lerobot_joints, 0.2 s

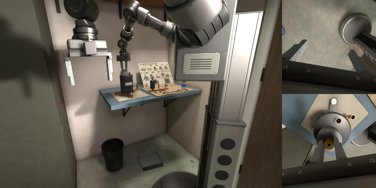R joints 122 -7 129 95 53 29 92, 547 -413 239, 0 0 -100, -100 -4 0, 25. L joints 135 44 -126 133 -67 22 -53, 402 299 283, 0 0 -100, -73 -69 0, 110. Torso joints 795. Base. Camera 145 687 356, 22 -93 -28, -97 -22 -3
{"right_j1.pos": 121.9, "right_j2.pos": -7.0, "right_j3.pos": 129.5, "right_j4.pos": 94.5, "right_j5.pos": 52.8, "right_j6.pos": 29.0, "right_j7.pos": 91.8, "right_grip.pos": 23, "left_j1.pos": 135.4, "left_j2.pos": 43.8, "left_j3.pos": -125.5, "left_j4.pos": 133.0, "left_j5.pos": -67.2, "left_j6.pos": 21.7, "left_j7.pos": -53.1, "left_grip.pos": 100, "t1.pos": 795.3, "forward.pos": 0.0, "left.pos": 0.0, "turn_left.pos": 0.0}

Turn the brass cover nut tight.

{"right_j1.pos": 122.1, "right_j2.pos": -6.6, "right_j3.pos": 130.8, "right_j4.pos": 94.5, "right_j5.pos": 51.4, "right_j6.pos": 29.2, "right_j7.pos": 122.5, "right_grip.pos": 0, "left_j1.pos": 135.1, "left_j2.pos": 43.8, "left_j3.pos": -125.6, "left_j4.pos": 132.9, "left_j5.pos": -67.1, "left_j6.pos": 21.4, "left_j7.pos": -53.3, "left_grip.pos": 100, "t1.pos": 797.0, "forward.pos": 0.0, "left.pos": 0.0, "turn_left.pos": 0.0}
